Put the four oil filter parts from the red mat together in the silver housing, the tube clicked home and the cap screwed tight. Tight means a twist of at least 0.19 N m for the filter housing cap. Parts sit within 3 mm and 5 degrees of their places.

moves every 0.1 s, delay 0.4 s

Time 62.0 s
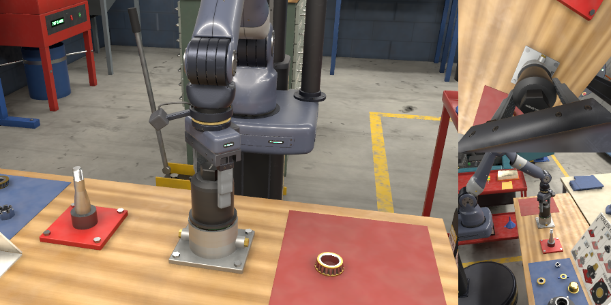C526 R495608434499600501460499592073e506496499

R500499501498556500500
R500499501498556501500
R500499501498553501500
R500499501499549501500
R499499501499531501500
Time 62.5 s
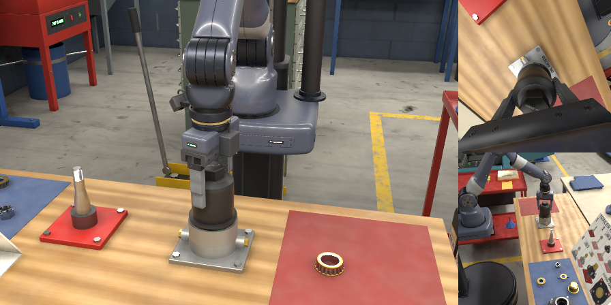C526 R495608434500600501559499581073e506496499

hold
hold
hold
R500499501499499501511
R500499501499494501500
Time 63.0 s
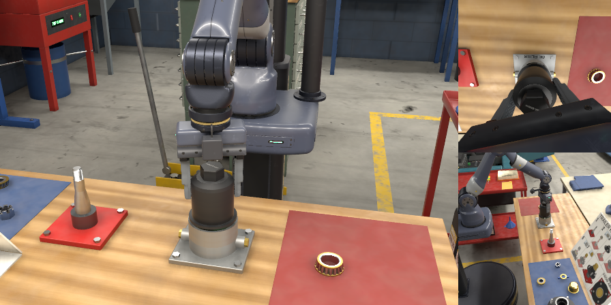C526 R495608434501600501600499505073e505496499

R500499501499475501500
R499499500500455501500
R499499500500446501500
R500500501500445500500
R500500501500445500500
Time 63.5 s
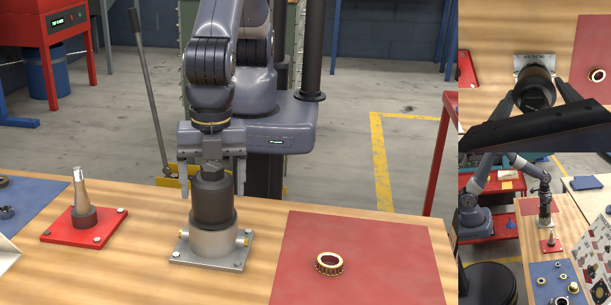C526 R495608434500600500600500508084e506496499

R500499501500446500500
R500499501500445500500
R500499501500444500500
R499500501500445501500
R499499501500445501500
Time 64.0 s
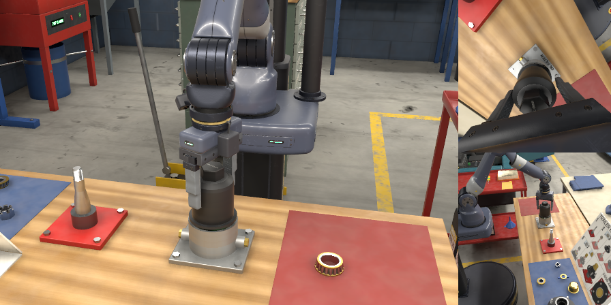C526 R495608434500600500551500586084e506496499

R500499501500445500500
R500499501500444500500
R500500501500444500500
R500499501500444501500
R499499501500445501500
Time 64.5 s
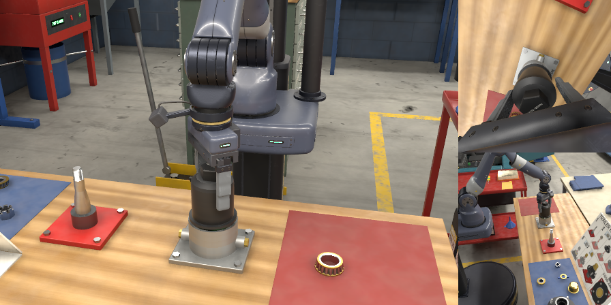C526 R495608434499600500452500587084e506496499

R500499501501445500500
R500500501501445500500
R500500501500444500500
R499499501500445501500
R499499501500445501500
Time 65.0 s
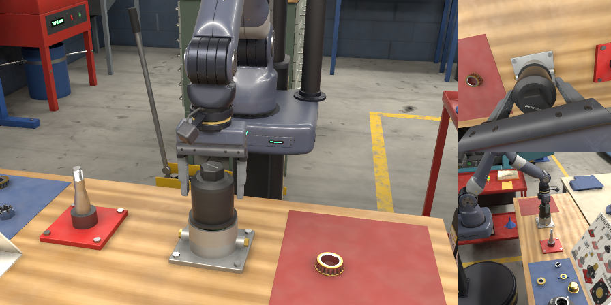C526 R495608434500600499400500501084e506495499

R500499500500444500500
R500499501500450500460
R500500501500471500460
R500500501500496500460
R500500501500524500460
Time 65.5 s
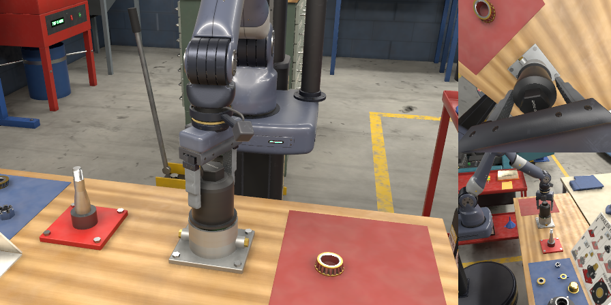C526 R495608434499600500449500414084e506496499

R500500501500545500490
R500500501499554500490
R500500501499556500490
R500500501499555499500
R500500501499556499500
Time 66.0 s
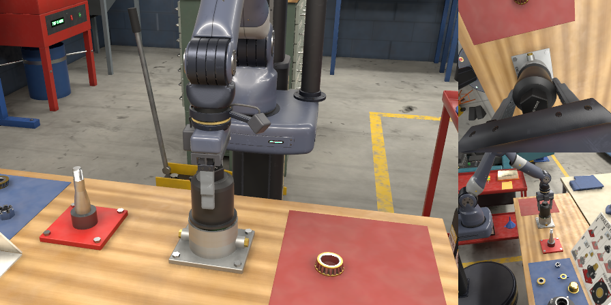C526 R495608434500600500477500403073e506496499

R500500501499554499500
R500500501499555499500
R500500501499556499500
R500500501499556500500
R500500501499556500500
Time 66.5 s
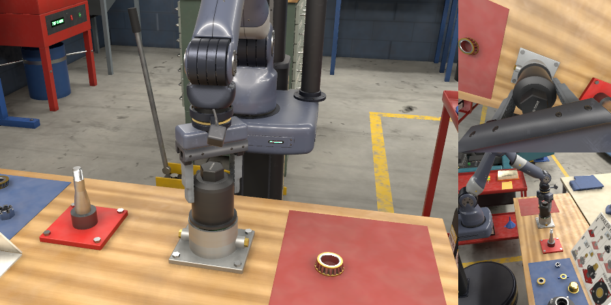C526 R495608434499600500405500469073e506496499

R500500501499554500500
R499500501499556500500
R499500501498556500500
R499500501498555500500
R500500501498556500500
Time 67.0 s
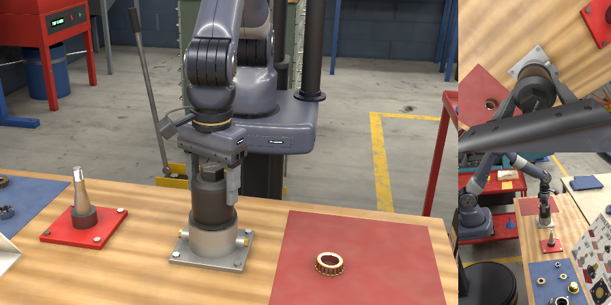C526 R495608434500600501419499559073e506496499

R500500501498556500500
R499500501498556500500
R499500501499554501500
R499500501499554501500
R499500501499555501500
